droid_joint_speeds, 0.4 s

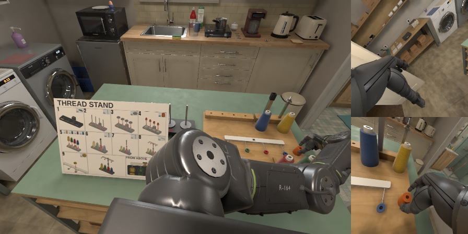R joints -58 13 119 39 73 -57 -25, -389 -607 42, 25 -12 -96, -42 -91 0, 23, tips 13 15 104, 13 64 105, 5 37 62, -8 34 55, -18 33 50. L joints -20 138 54 114 108 -70 61, 444 158 469, 0 0 -100, -100 0 0, 81, tips 13 10 103, 18 -89 104, 3 -90 105, -11 -90 102, -24 -88 86. Torso joints 819. Base. Head -80 42. Camera 64 -83 616, 13 -73 -67, -98 -17 0

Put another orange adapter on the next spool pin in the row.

[0.01, 0.01, 0.00, -0.04, 0.01, 0.02, -0.03, 0.71, 0.000, 0.000, 0.000, 0.000, 0.000, 0.000, 0.000, 0.000, 0.000, 0.000, 0.000, 0.000, 0.000, 0.000, 0.000, 0.00, 0.00, 0.00, 0.00, 0.00, 0.00, 0.00, 0.00, 0.000, 0.000, 0.000, 0.000, 0.000, 0.000, 0.000, 0.000, 0.000, 0.000, 0.000, 0.000, 0.000, 0.000, 0.000, 0.000, 0.000, 0.000, 0.000, 0.00, 0.00]
